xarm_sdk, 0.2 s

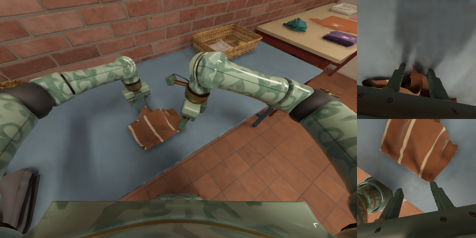R 413 -17 125, -2 25 -97, 97 -22 -8, 57. L 557 184 16, -16 -10 -98, 55 -84 0, 45. Base. Head 0 56. Camera 164 0 497, 56 0 -83, 0 -100 0
right.set_servo_cartesian([413.4, -16.6, 125.4, -175.4, -14.1, 76.3])
right.set_gripper_position(439)
left.set_servo_cartesian([556.5, 183.8, 15.8, -179.8, 10.6, 33.1])
left.set_gripper_position(348)
base.move(0.0, 0.0, 0.0)
head.move(0.1, 56.0)

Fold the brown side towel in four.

right.set_servo_cartesian([413.3, -16.5, 125.3, -175.4, -14.1, 76.3])
left.set_servo_cartesian([556.1, 183.9, 16.1, -179.8, 10.6, 33.1])
left.set_gripper_position(263)
base.move(0.1, 0.0, 0.0)
